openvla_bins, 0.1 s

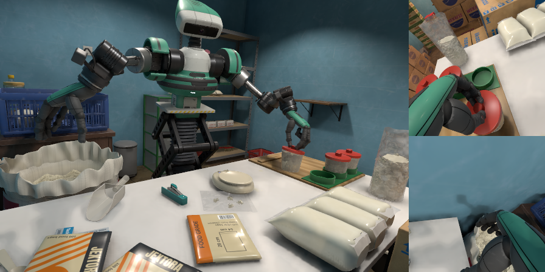R -340 0 577, -7 100 5, -100 -7 4, 85, tips 15 -3 124, 21 97 126, 4 97 126, -13 98 122, -27 94 107. L 350 36 953, -24 97 9, -76 -24 61, 14, tips 16 -35 123, 24 -62 125, 6 -65 125, -10 -43 56, -22 -42 51. Base. Camera 1083, 7 -97 -22

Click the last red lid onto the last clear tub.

128 128 128 128 128 128 226 128 128 128 128 128 128 128 128 128 128 128 128 128 128 128 127 129 128 132 129 123 1 128 128 128 128 128 128 128 128 128 128 128 128 128 128 128 128 128 128
